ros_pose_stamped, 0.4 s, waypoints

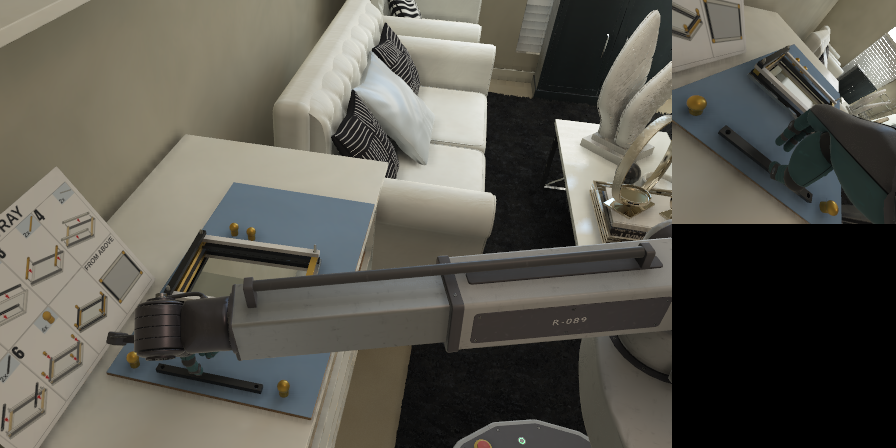R 745 191 55, -3 2 -100, 13 -99 -3, 24, tips 15 28 122, 23 67 123, 6 67 123, -9 32 78, -18 32 70. Base. Camera 365 696 839, 22 -75 -63, -96 -29 2
pose: {position: {x: 0.7447, y: 0.1907, z: 0.0549}, orientation: {x: -0.998, y: -0.064, z: 0.016, w: 0.012}}
gripper: {position: 0.0242}
thumb: {thumb_x: 0.0153, thumb_y: 0.0278, thumb_z: 0.1224}
index: {index_x: 0.0235, index_y: 0.0670, index_z: 0.1230}
middle: {middle_x: 0.0062, middle_y: 0.0670, middle_z: 0.1232}
ring: {ring_x: -0.0087, ring_y: 0.0315, ring_z: 0.0783}
little: {little_x: -0.0182, little_y: 0.0324, little_z: 0.0702}
base: {forward: 0.0000, left: 0.0000, turn_left: 0.000}

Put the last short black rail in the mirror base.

pose: {position: {x: 0.7362, y: 0.1966, z: 0.0247}, orientation: {x: -0.998, y: -0.064, z: 0.023, w: 0.009}}
gripper: {position: 0.0245}
thumb: {thumb_x: 0.0155, thumb_y: 0.0279, thumb_z: 0.1224}
index: {index_x: 0.0235, index_y: 0.0672, index_z: 0.1228}
middle: {middle_x: 0.0062, middle_y: 0.0676, middle_z: 0.1224}
ring: {ring_x: -0.0089, ring_y: 0.0312, ring_z: 0.0772}
little: {little_x: -0.0179, little_y: 0.0327, little_z: 0.0708}
base: {forward: -0.0001, left: 0.0000, turn_left: 0.000}
